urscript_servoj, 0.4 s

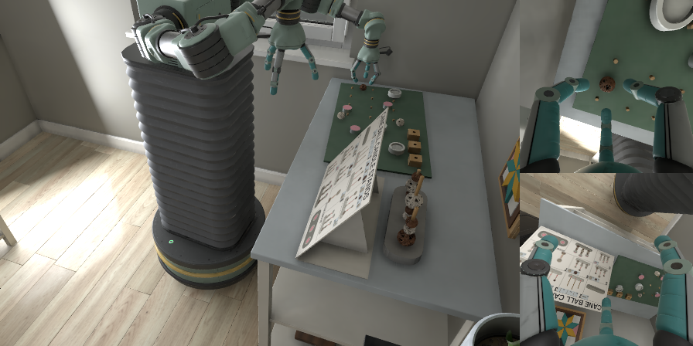R joints 105 37 -78 112 -119 133 120, 424 -157 371, 0 0 -100, 0 100 0, 142, tips 0 -82 147, 71 41 147, -71 41 147. L joints 75 56 -91 53 -114 87 -55, 529 548 63, 0 -1 -100, 90 -44 0, 57, tips 0 36 146, 32 -18 146, -32 -18 146. Torso joints 397. Base. Camera 771 -1079 857, -32 69 -65, 91 42 0
servoj([1.8337, 0.6473, -1.3541, 1.9462, -2.0815, 2.3164, 2.0859]) # right
rq_move(0) # right
set_thumb([0.000, -0.082, 0.147]) # right
set_index([0.071, 0.041, 0.147]) # right
set_middle([-0.071, 0.041, 0.147]) # right
servoj([1.3007, 0.9838, -1.5882, 0.9316, -1.9864, 1.5258, -0.9580]) # left
rq_move(153) # left
set_thumb([0.000, 0.036, 0.146]) # left
set_index([0.032, -0.018, 0.146]) # left
set_middle([-0.032, -0.018, 0.146]) # left
set_torso([0.397])
set_base([0.000, 0.000, 0.0000])

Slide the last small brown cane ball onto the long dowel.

servoj([1.8338, 0.6466, -1.3547, 1.9451, -2.0818, 2.3163, 2.0853]) # right
servoj([1.2621, 0.9608, -1.5765, 0.8927, -1.9717, 1.4875, -0.9591]) # left
rq_move(167) # left
set_thumb([0.000, 0.033, 0.146]) # left
set_index([0.028, -0.016, 0.146]) # left
set_middle([-0.029, -0.016, 0.146]) # left
set_base([0.000, 0.000, 0.0003])
